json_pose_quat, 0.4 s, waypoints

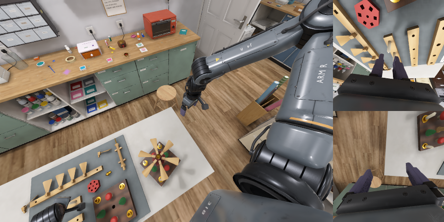R 370 -385 297, 0 0 -100, 0 100 0, 94. L 472 412 135, 30 30 -91, -70 71 0, 28. Base. Camera 209 -47 862, 37 -35 -86, -69 -72 0
{"right": {"position": [0.370, -0.385, 0.297], "rotation": [0.001, 0.000, 1.000, 0.001], "gripper": 0.094}, "left": {"position": [0.472, 0.412, 0.135], "rotation": [0.202, -0.368, 0.904, 0.083], "gripper": 0.028}, "base": [0.000, 0.000, 0.000]}

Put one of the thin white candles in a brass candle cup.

{"left": {"position": [0.487, 0.426, 0.063], "rotation": [0.201, -0.372, 0.902, 0.084]}}
